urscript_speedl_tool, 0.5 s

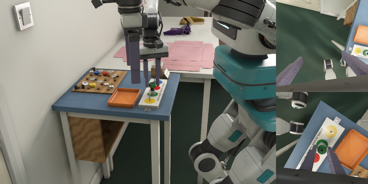R 39 494 1064, 0 100 0, -99 0 -16, 35. L -27 303 754, 0 100 0, -12 0 99, 128. Base. Camera 561, -2 45 89, 100 4 0

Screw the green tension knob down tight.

speedl(in_tool([0.000, 0.000, -0.001, 0.00, 0.00, -1.71]), a=5) # right
rq_move(186) # right
speedl(in_tool([0.000, 0.000, 0.000, 0.00, 0.00, 0.00]), a=5) # left
rq_move(0) # left
set_base([0.000, 0.000, 0.000])
